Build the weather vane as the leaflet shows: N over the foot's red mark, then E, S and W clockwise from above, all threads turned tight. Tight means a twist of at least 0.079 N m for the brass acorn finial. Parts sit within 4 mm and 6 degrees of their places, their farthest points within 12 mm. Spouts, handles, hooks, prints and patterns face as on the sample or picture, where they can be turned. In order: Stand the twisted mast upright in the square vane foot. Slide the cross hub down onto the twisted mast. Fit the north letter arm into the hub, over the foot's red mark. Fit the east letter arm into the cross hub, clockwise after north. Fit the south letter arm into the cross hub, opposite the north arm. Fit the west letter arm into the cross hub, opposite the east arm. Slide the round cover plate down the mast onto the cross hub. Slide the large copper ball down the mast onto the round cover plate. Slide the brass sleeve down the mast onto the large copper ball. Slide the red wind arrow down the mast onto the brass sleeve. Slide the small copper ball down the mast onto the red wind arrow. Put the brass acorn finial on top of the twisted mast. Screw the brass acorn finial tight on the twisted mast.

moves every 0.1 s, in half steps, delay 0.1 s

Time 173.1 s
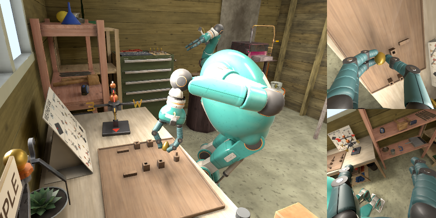C522 R551544641418550472480520596126t500425646i512574647m488574647e587580692 L500600418475596487403475503015t500515645i512484646m488482646e586563417

L446444574507456525500
L446446576511456523500
L444448578514454521500
L442450579516454518500
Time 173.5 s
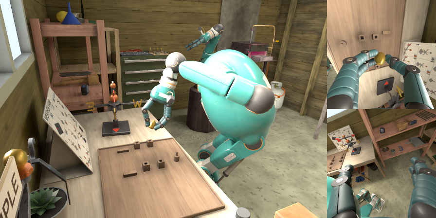C522 R551544641418550472480520596126t500425646i512574647m488574647e587580692 L488588435463591482414459470015t500515645i512484646m488482646e572558415

L440450579516454516500
L440452581518454514500
L440452581521454512500
L440454579523454508500
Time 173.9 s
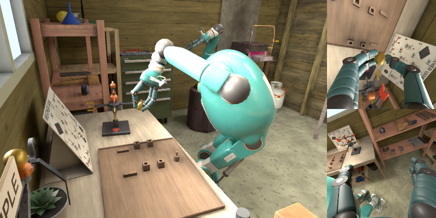C522 R551544641418550472480520596126t500425646i512574647m488574647e587580692 L475577452459589480435456438015t500515645i512484646m488482646e549549418

L440456581525454505500
L442458581524454501500
L442458579524452497500
L440460577524452495500
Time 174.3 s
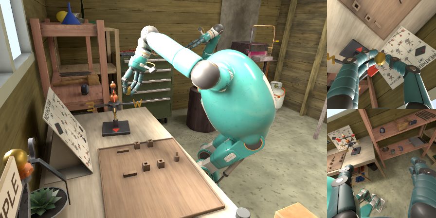C522 R551544641418550472480520596126t500425646i512574647m488574647e587580692 L463568470464592482462469413015t500515645i512484646m488482646e527539429

L440462577523454491500
L442464577525454487500e420472581
L443468572524454481500e425478589
L447474568522456478500e438472593
